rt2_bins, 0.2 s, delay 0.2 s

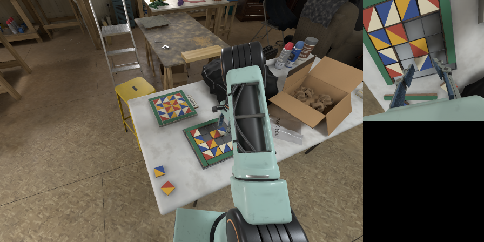R 587 -51 52, 0 0 -100, 88 47 0, 61. Base. Camera -3 142 798, 64 6 -77, 9 -100 0

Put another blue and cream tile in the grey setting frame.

0 128 128 124 128 128 128 143 128 128 128
